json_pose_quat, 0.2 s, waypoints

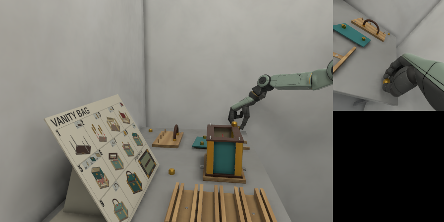R 622 -397 45, 0 0 -100, 98 -22 0, 11, tips 20 41 149, 31 72 150, 7 71 149, -13 48 74. Base. Camera 746 968 373, 19 -97 -18, -98 -19 -1
{"arm": {"position": [0.622, -0.397, 0.045], "rotation": [0.000, -0.781, -0.624, -0.002], "gripper": 0.011, "thumb": [0.020, 0.041, 0.149], "index": [0.031, 0.072, 0.150], "middle": [0.007, 0.071, 0.149], "ring": [-0.013, 0.048, 0.074]}, "base": [0.000, 0.000, 0.000]}

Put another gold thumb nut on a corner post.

{"arm": {"position": [0.614, -0.365, 0.065], "rotation": [0.000, -0.764, -0.645, -0.002], "gripper": 0.000, "thumb": [0.022, 0.058, 0.143], "index": [0.029, 0.062, 0.147], "middle": [0.008, 0.064, 0.146], "ring": [-0.013, 0.049, 0.072]}}
